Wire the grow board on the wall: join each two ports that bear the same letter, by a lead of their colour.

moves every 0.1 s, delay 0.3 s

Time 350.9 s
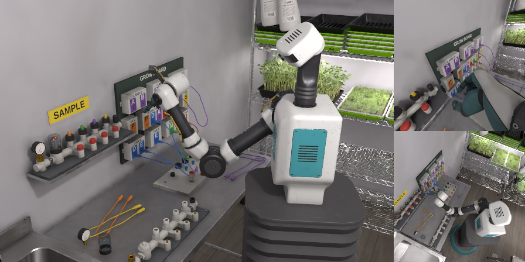C524 R452647629434575511515499599012t515528624i515565625m506544575r490540566l479539559e515680583

B504523510
B502513505
hold
hold
hold
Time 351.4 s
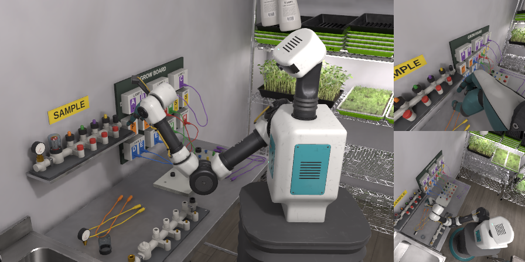C524 R441646600434575507509499600012t515528624i515565625m506544575r490540566l479539559e508680559

hold
hold
hold
hold
hold
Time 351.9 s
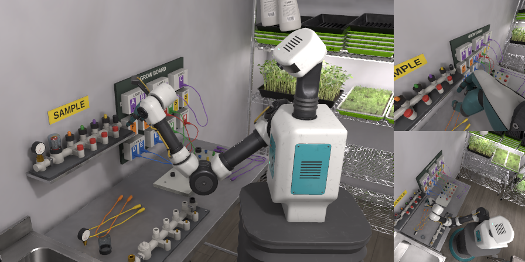C524 R441647601434575506509500600012t515528624i515565625m506544575r490540566l479539559e507680558

hold
hold
R501503501500498499500
R500509503501496499500
R499520508502492497500
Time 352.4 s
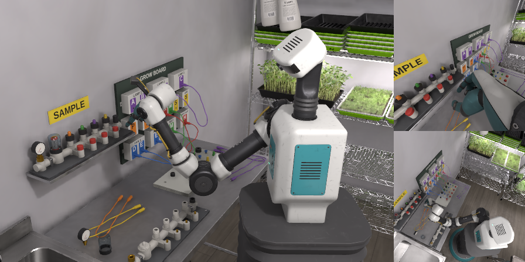C524 R441647600434575506509500600012t515528624i515565625m506544575r490540566l479539559e507680557

R499530512502487495500
R501542514502482493500
R504547514503478492500
R507550510503475491500
R507547505503474490500
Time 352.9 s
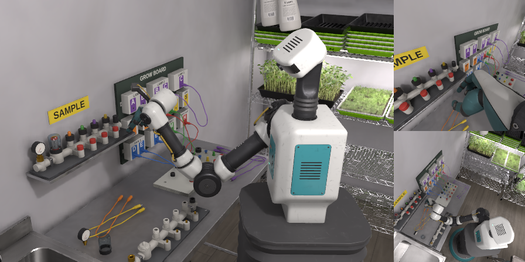C524 R440655603437578500497498600012t515528624i515565625m506544575r490540566l479539559e512686564

R506545501504474489500
R504543500505474489500
R502542500505474489500
R500542503505473490500
R497542507506473492500
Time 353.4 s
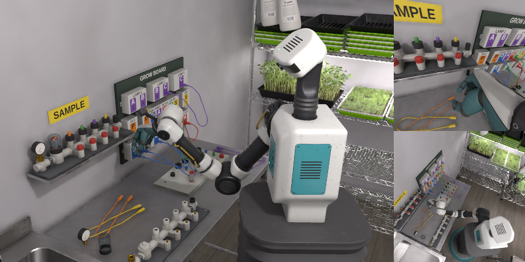C524 R443681607456588481455496589012t515528624i515565625m506544575r490540566l479539559e533697586

R495543512506474493500
R494544517507474494500
R491543522506476496500
R486540526506479498500
R480535528505484499500
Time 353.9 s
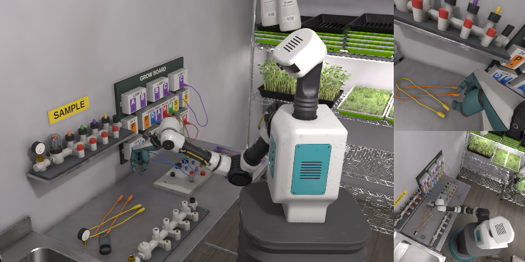C524 R444705610483595476418500558012t515528624i515565625m506544575r490540566l479539559e544696600

R478526522504488500500
R479517514504492500500
R484510507503496500500
R490505503502498500500
hold
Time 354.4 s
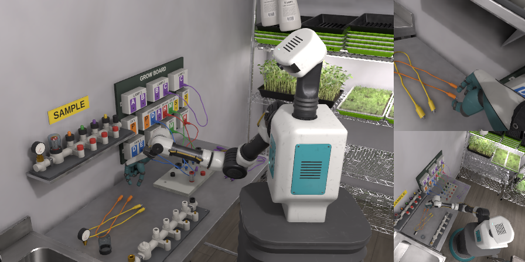C524 R436725623495598480404501526012t515528624i515565625m506544575r490540566l479539559e538691604

hold
R501498499
hold
hold
R501502497
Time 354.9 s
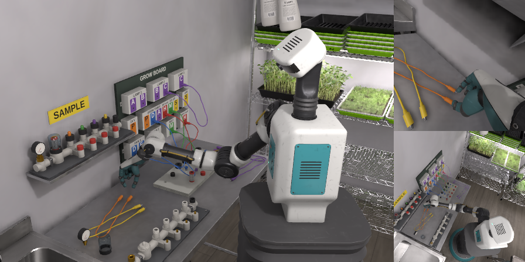C524 R431729626496598483402500522012t515528624i515565625m506544575r490540566l479539559e532689601

R501506496500502500500
R501514493500503500500
R501519492500504500500
R501523493500504500500
R501522495
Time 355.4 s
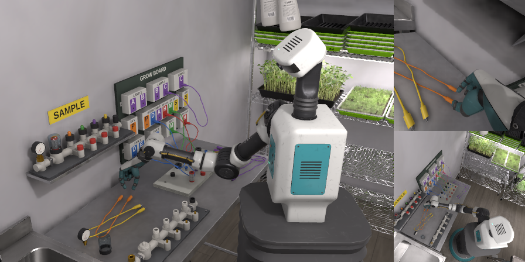C524 R431731625496598483403500524012t515528624i515565625m506544575r490540566l479539559e532689600

R501517497
R501510498
R501503499
hold
hold
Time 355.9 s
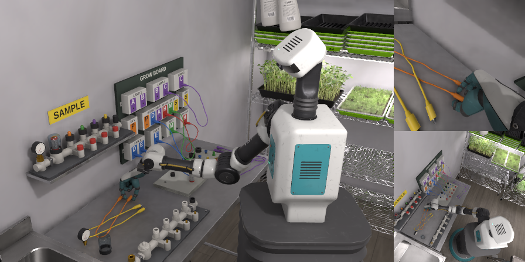C524 R431742623496598483404501528012t515527624i515565625m506544575r490540566l479539559e532692596

hold
R501500499
R501499499t500505500i500496500
R501498499
Ri500496500
Rt500504500i501496500
Rt500504500i501496500
Rt500504500i501496500
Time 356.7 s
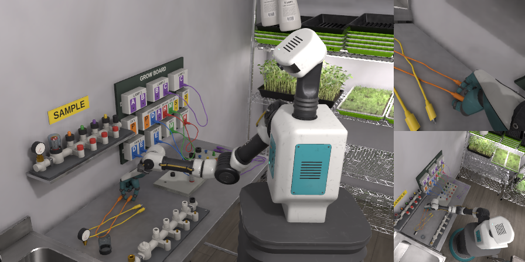C524 R431742623496598483404501528008t515530624i515562625m506544575r490540566l479539559e531692596

Rt500505500i500497500
Rt500507498i500493498m500500499
Rt501515494i502485494m500500497r500500497l500500498
Rt502522491i504478490l501500497
Rm500500497r500500497
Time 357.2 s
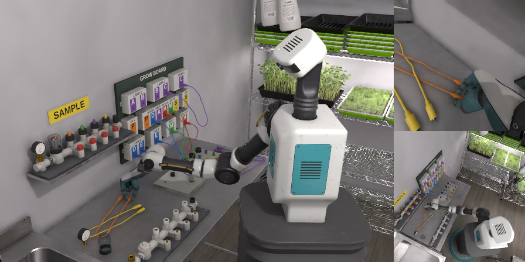C524 R431742623496598483404501528002t515534625i516559626m506544575r490540566l479539559e532692596

R501496499t502522492m500500497r500500497l501501497
R501493499m500500497r500500497
R501491499m500500497r500500497l500500498
R501490499t504521492m500500497r500500497l500500498
hold
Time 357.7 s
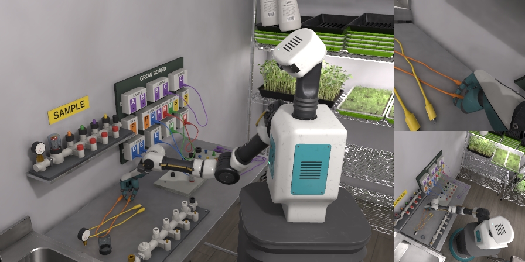C524 R431742623496598483404501528000t515536624i518557625m506544570r490540562l479539556e532692596

Rm500500497r500501498l500501498
hold
Rt505521492m500500497r499501499l500501498
R501497499
R504496501500501501500m500501498r499501499l500501499
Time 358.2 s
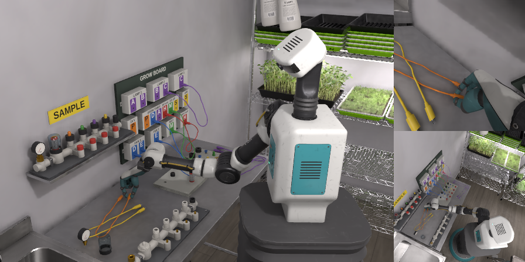C524 R431739623496598483404500528000t514536624i518557625m506544565r491541558l479540552e532692596

R508494505
R514491509
R520486512500501500500t505521491r500502499
R527482512
R532479510501500500500
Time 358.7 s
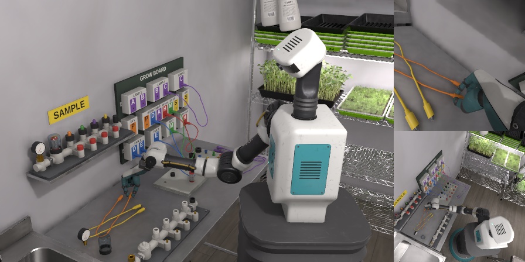C524 R433738624495598483404500529000t515536624i518557625m506545563r490542556l478542551e534692598

R535478505502500500500
R536478499503500499500
R536481491503500498500
R534482485503499498500
R531485477503499498500
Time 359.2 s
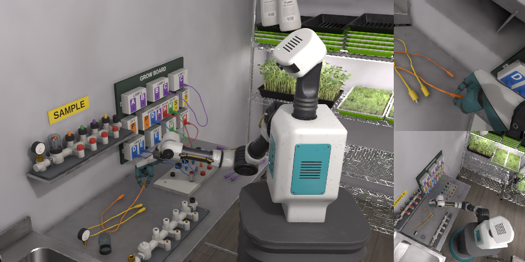C524 R448729629494599485404499530000t516536624i518557625m506545562r490543556l478542551e550692610

R526486471503499498500
R521486467504499497500
R517485466505500497500
R515485469505502498500
R512485474505503499500
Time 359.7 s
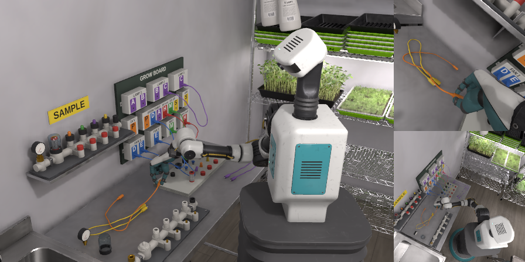C524 R464721620497600492404500529000t516536624i518557625m506545562r490543556l478542551e568688619

R509487483503503499500
R506491490501502499500
R503495495t505521492
hold
hold
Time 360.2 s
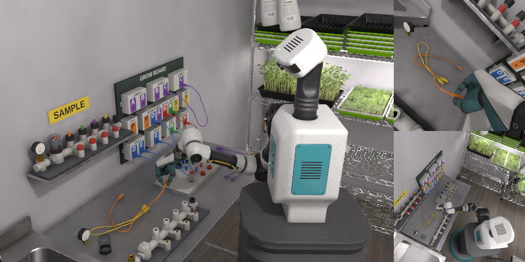C524 R471714607499600499405500532000t516536624i518557625m506545562r490543556l478542551e569697607

hold
hold
R499499499
R498500498
R498500498501500500500
